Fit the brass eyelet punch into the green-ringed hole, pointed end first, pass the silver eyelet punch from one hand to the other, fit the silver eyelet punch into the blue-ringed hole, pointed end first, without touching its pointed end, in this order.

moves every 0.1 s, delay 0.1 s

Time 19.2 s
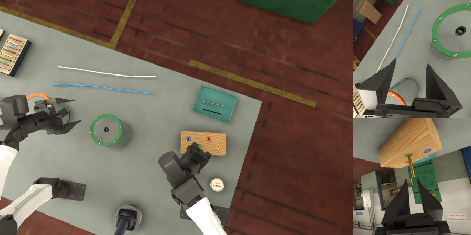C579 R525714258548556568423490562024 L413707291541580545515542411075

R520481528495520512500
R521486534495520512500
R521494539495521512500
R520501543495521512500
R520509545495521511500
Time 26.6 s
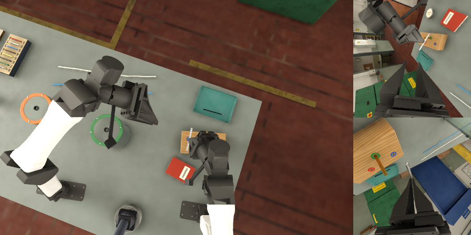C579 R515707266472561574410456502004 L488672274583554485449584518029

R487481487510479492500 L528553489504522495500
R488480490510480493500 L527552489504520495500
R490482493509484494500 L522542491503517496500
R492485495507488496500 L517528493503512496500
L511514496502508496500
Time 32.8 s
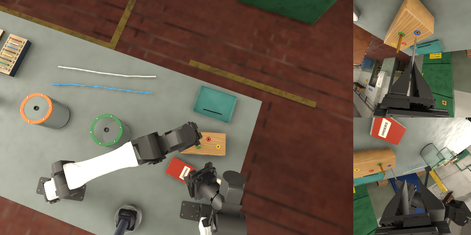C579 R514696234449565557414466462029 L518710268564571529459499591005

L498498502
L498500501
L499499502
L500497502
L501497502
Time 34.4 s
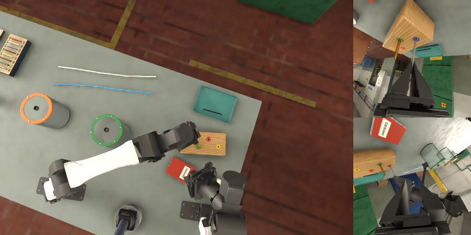C579 R514696234449565557414466462029 L518716269565571527459503591005

L498513508
L497511506497499503500
L496505500503500502500
L495500495507500502500
L494498494510500501500
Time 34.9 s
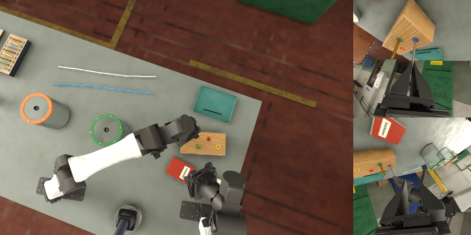C579 R514696234449565557414466462029 L518717270564574521460510591005

L493497493510500501500
L493497494508500501500
hold
L494498497502500502500
hold
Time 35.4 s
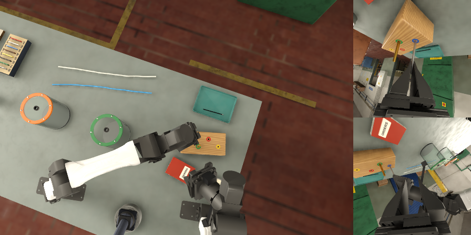C579 R514696234449565557414466462029 L518717269565571529459500591005

hold
L495511497500500504500
L496524496500501506500
L496528496
L496528497
L496527497
L496526497
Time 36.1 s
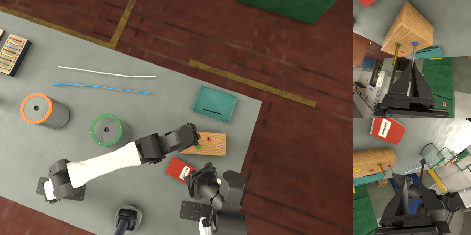C579 R514696234449565557414466462029 L518720268564571529460499592005

L495524497
L495522497
hold
L495519497
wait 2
L495519497499500505519
hold
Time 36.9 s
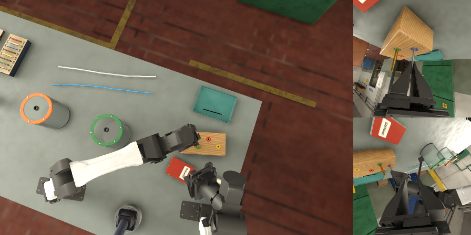C579 R514696234449565557414466462029 L519723268564571529460499592005

hold
hold
L497505498500500502500
L502485499502500498500
L502471498502501496500
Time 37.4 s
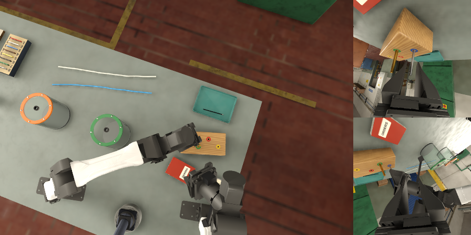C579 R514696234449565557414466462029 L519724268564571529460499592024

L499463497
L495455495502501496504
L492447494
L489442493502501496506
L486442491
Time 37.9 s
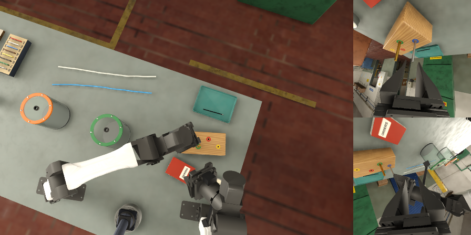C579 R514696234449565557414466462029 L516713267565571529460499592034

L480451489501500499505
L473465488500500501500
L471478489500500502500
L475485491
L481491493
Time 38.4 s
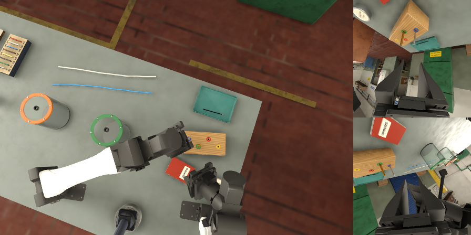C579 R514696234449565557414466462029 L508699264565571529460499592039

L488495495
hold
hold
hold
hold
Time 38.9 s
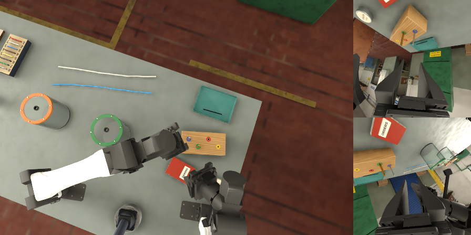C579 R514696234449565557414466462029 L505697263565571529460499592039

hold
hold
hold
hold
hold
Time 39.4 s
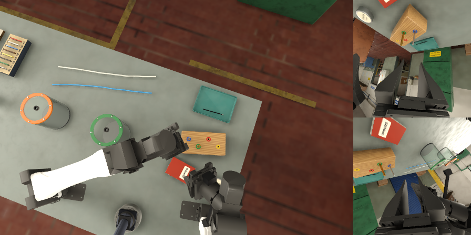C579 R514696234449565557414466462029 L505698263565571529460499592039

done
